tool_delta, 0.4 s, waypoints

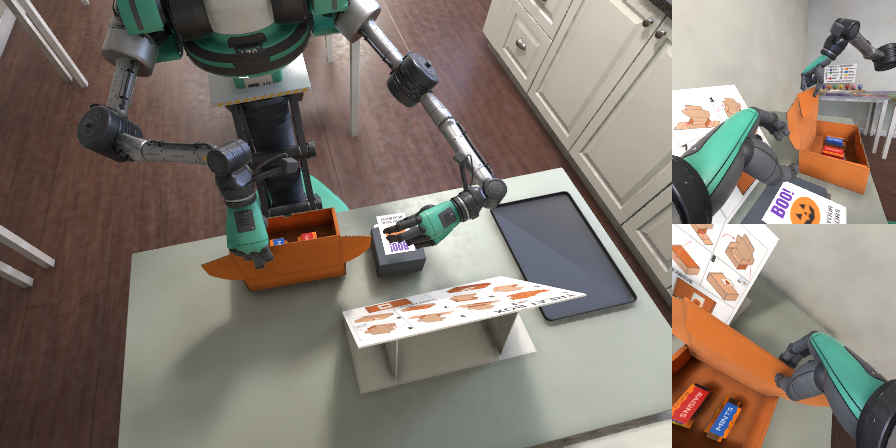R -175 712 364, -1 100 8, 18 8 -98, 2, tips 15 39 122, 23 56 124, 5 56 123, -10 42 59, -21 41 54. L 111 756 440, -76 65 10, 51 48 72, 46, tips 15 -16 124, 24 -77 125, 6 -77 125, -10 -40 66, -21 -39 59. Base. Camera 927, -3 86 52, 100 4 0

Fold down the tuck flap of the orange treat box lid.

R500498498504501500504t500498500i500502500m501502500r500500501l500500501 L500500500500500500500t500500500i500500500r500500500l500499499 B500500500
